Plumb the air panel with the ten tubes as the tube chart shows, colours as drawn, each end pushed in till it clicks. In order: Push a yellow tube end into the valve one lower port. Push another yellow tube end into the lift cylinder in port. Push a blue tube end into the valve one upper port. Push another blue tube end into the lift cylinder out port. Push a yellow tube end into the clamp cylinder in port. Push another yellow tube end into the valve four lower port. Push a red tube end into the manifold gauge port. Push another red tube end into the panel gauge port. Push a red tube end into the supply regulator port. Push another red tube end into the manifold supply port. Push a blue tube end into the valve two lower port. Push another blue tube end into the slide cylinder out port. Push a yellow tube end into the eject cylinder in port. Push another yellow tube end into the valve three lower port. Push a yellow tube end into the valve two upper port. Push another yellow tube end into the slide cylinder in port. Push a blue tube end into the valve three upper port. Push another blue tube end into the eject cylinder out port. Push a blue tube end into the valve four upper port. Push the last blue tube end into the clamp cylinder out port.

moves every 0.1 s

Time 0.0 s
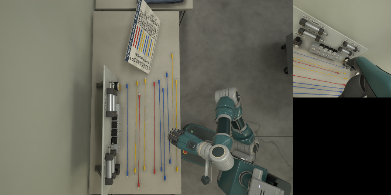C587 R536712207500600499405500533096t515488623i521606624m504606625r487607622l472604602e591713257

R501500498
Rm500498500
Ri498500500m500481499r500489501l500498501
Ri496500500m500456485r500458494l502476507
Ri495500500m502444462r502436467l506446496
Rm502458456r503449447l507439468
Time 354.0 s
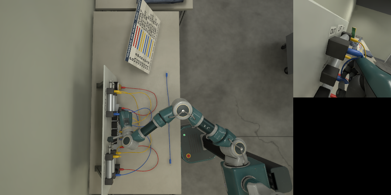C587 R453775240463589527505473596000t518535606i519556608m506545563r490543556l480538554e540727245

Rt499495502i499506500m500499511r500498509l500500503
Rt499491501i498513500
R503499498t499490501i498514499l500500503
Rm500500502
Rt500499500i500501500m500500501r500500502
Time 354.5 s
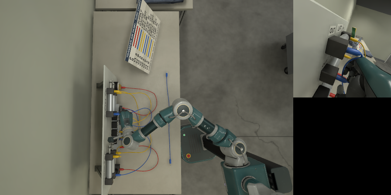C587 R454775240463589527504473596016t517526607i517570607m506544573r490540565l479538558e540727245

Rt500502500i500497501m500500501l500501501
R501498499
hold
Ri500499500l500501501
hold
Rl500500501
hold
R505497498
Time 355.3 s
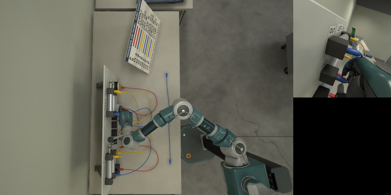C587 R454775240463589527504473596012t517528607i517566608m506544574r490540566l479539560e540727245

R511496498
R518494498
R525492497
R532493497
R537496498500498499500
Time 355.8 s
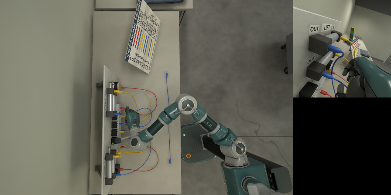C587 R466772239464589527504473596012t517528607i517566608m506544574r490540566l479539560e545726251

R544498501499499499500
R551499506498503500500
R549503512498508500500
R541508517497511500500e523503518
R532515519496514501500e517500512
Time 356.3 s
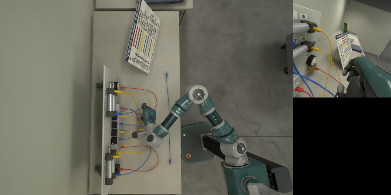C587 R489774245465590527514477596012t517528607i517566608m506544574r490540566l479539560e558728264

R524519520496517502500e512499508
R520522520496519502500e507503505
R519523521496519502500e507506505
R520524523496519502500
R520523525496519502500
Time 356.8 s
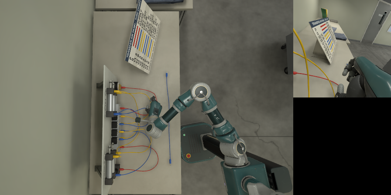C587 R500787257472591531547485587012t517528607i517566608m506544574r490540566l479539560e564730267

R521522527496519502500
R521522529497518502500
R521520529498518502500
R519518527499519502500
R518516526499519502500
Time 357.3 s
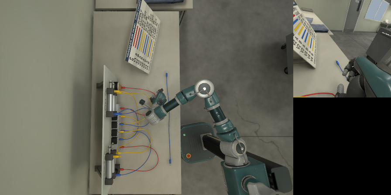C587 R510798273480591535575491566012t517528607i517566608m506544574r490540566l479539560e570735271

R518516528499519502500
R518515530500519502500
R519515531500519502500
R519516532500519502500
R520516533499519502500
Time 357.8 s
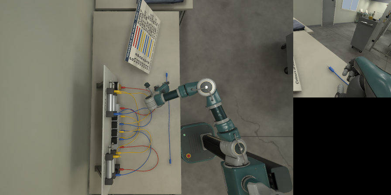C587 R520808290490591540594495535012t517528607i517566608m506544574r490540566l479539560e575738274

R520516534499518502500
R520515534500518502500
R519516532500519502500
R517517529500518502500e493502497
R513519523500516502500e488501495
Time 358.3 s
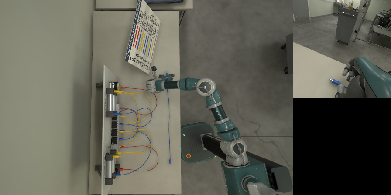C587 R530817308501591541600498501012t517528607i517566608m506544574r490540566l479539560e576740274

R510522515500513502500
R506522508500509502500
R503517503500505501500
R502510500500503501500
hold
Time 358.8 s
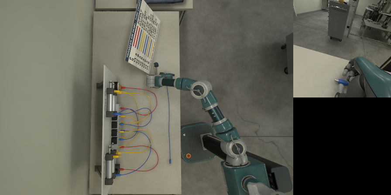C587 R531826312504591540599500488012t517528607i517566608m506544574r490540566l479539560e570742271

R502500498
hold
R501499499
R502500499
R503502497
R504503496500499500500
